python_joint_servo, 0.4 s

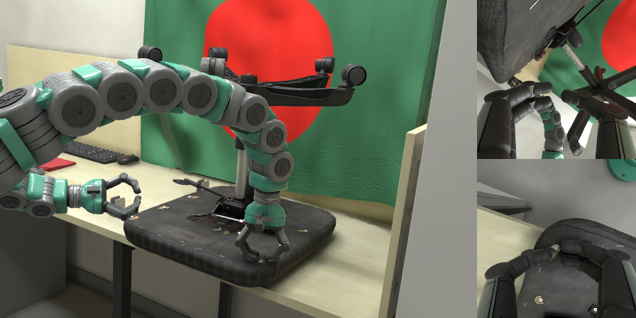R joints 24 20 6 12 -6 24 -135, 656 -584 66, 0 0 -100, -23 97 1, 12, tips 0 -15 129, 12 14 131, -12 14 131. L joints -9 17 -30 29 6 -30 -100, 681 -235 152, 58 -82 1, 58 42 70, 11, tips 0 15 130, 12 -13 131, -12 -14 131. Camera -406 -931 591, 90 36 -25, 39 -92 7
right.servo_j([0.418, 0.346, 0.099, 0.212, -0.104, 0.418, -2.356])
right.gripper.move(0.012)
right.move_thumb(0.000, -0.015, 0.129)
right.move_index(0.012, 0.014, 0.131)
right.move_middle(-0.012, 0.014, 0.131)
left.servo_j([-0.157, 0.291, -0.521, 0.512, 0.104, -0.529, -1.752])
left.gripper.move(0.011)
left.move_thumb(0.000, 0.015, 0.130)
left.move_index(0.012, -0.013, 0.131)
left.move_middle(-0.012, -0.014, 0.131)

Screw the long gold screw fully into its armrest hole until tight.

right.servo_j([0.425, 0.345, 0.092, 0.214, -0.100, 0.416, -2.635])
right.gripper.move(0.004)
right.move_thumb(0.000, -0.014, 0.130)
right.move_index(0.012, 0.008, 0.131)
right.move_middle(-0.012, 0.006, 0.131)
left.move_index(0.012, -0.014, 0.131)
